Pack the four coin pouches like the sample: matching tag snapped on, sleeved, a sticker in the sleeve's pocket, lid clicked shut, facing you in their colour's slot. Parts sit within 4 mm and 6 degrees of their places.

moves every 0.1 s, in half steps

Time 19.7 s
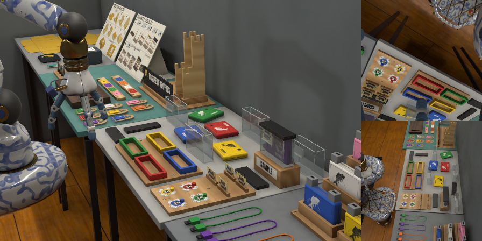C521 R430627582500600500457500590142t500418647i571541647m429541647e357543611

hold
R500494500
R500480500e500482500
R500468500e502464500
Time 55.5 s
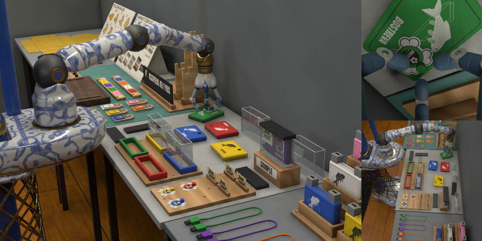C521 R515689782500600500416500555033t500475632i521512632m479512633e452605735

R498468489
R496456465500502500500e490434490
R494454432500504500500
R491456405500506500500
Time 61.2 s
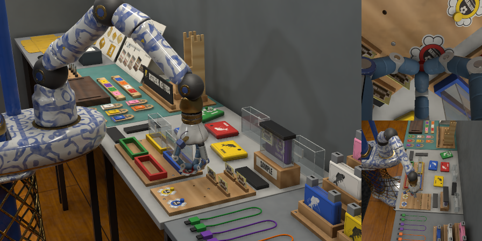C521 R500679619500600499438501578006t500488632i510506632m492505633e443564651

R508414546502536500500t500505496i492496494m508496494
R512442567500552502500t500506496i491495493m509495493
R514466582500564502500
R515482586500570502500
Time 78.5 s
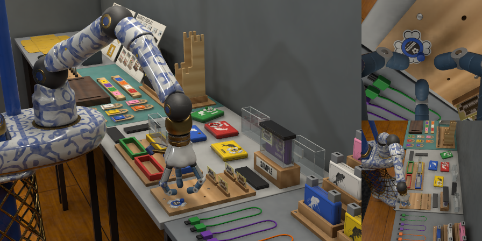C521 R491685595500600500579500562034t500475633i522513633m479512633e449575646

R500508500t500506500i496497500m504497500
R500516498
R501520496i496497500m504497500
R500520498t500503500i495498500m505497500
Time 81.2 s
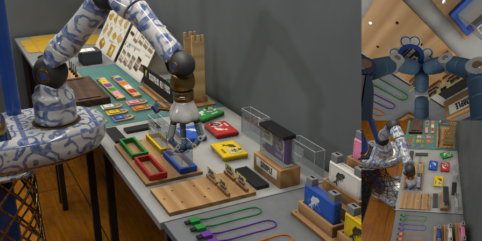C521 R495663625501600499580500560006t500488632i509505633m491505633e441556667

R516482629
R518490629502502500500e488484565
R518496627502504500500
R518502629
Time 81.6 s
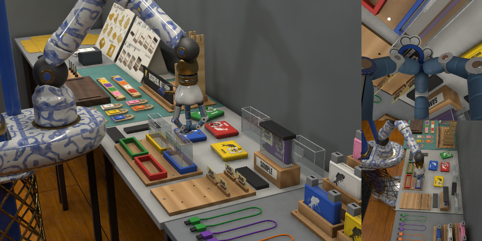C521 R499660654501600500581500559006t500488632i510505633m491505633e437551682

R516508627500502500500
R516512627500504500500
R518516627
R518522625502502500500
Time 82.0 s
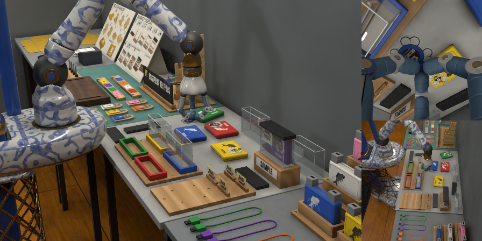C521 R503663683500600499582500557006t500488632i510505633m491505633e437552694

R516528625502502500500
R517534623500502500500
R514542612500502500500
R511550583502502498500
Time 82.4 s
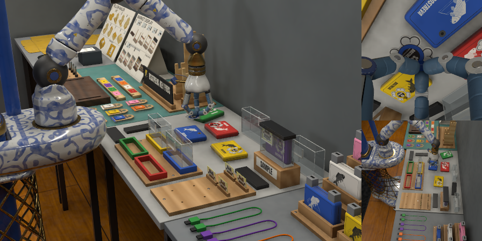C521 R506670710500600499583501555006t500488632i510505633m491505633e442559706

R507554552502502498500
R502554525
R501548506
R500528498
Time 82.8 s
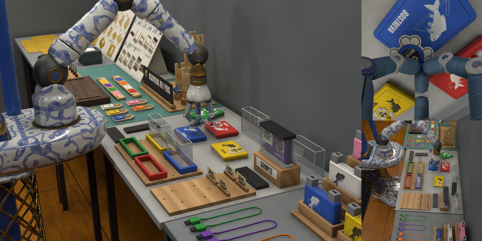C521 R507681718500600499584500555006t500488632i510505633m491505633e446566711

hold
hold
Ri490495493m510494492
R500502500
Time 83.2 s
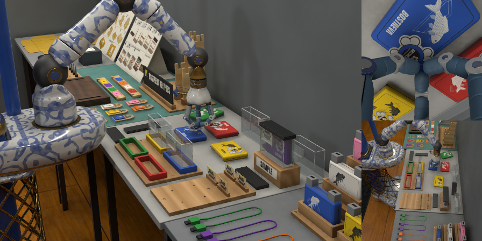C521 R507683717500600500584500555006t500488632i509505633m491505633e447566711

R500506500
R502512500
R502518500500502500500
R500520500
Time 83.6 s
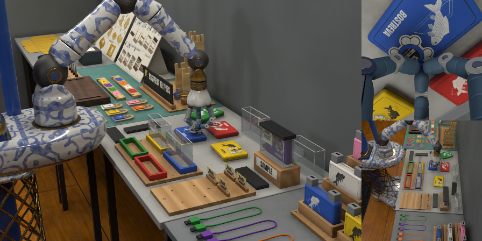C521 R507686718500600500584500554006t500488632i509505633m491505633e448568711

R498516500
R500512500
R500512500
R500514500
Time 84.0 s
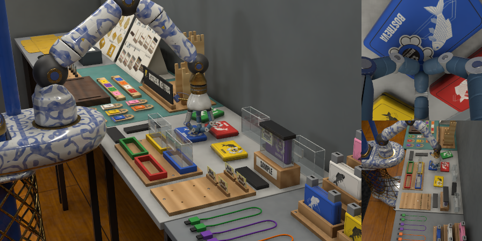C521 R507689718500600500584500554006t500488632i509505633m491505633e449569711

R500518500
R500522500
R498524500
R498524498e506514509
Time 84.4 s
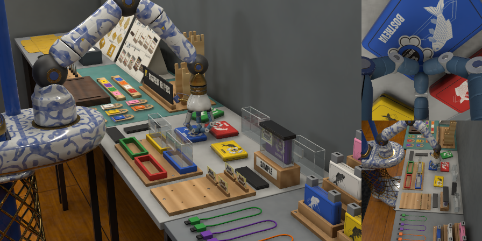C521 R507690718501600500584499554007t500488631i510505632m491505632e450570711

hold
hold
R500510500t500505498i492496496m508496496
R500500500t500502500i497498499m503498499
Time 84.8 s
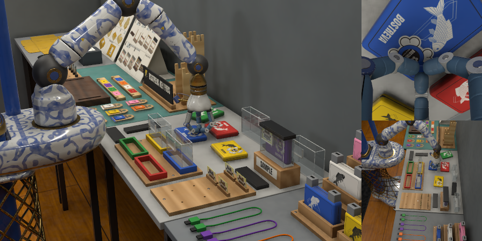C521 R507690718501600500584499554007t500488631i510505632m491505632e449570712

R498496498t500499500i501500500m499500500
R498494498t500498499i501501499m499501499
R500494500t500497499i502501499m498501499
Rt500495500i505504500m494504500
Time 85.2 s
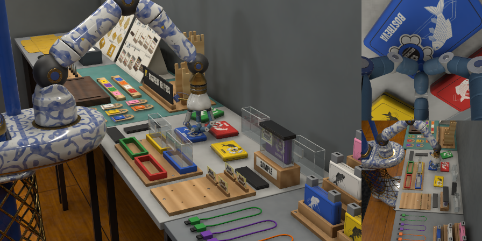C521 R507689717500600500584500554009t500486631i511505631m490505631e449569712

Rt500489501i510506501m489506501
Rt500491501i510506501m490506501
Rt500494501i507504501
hold
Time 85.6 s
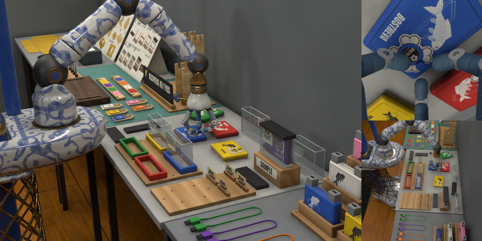C521 R507688718500600500584500554030t500476632i519511632m480511632e449569712

R500498500
R500488500
R500472500
R500466500
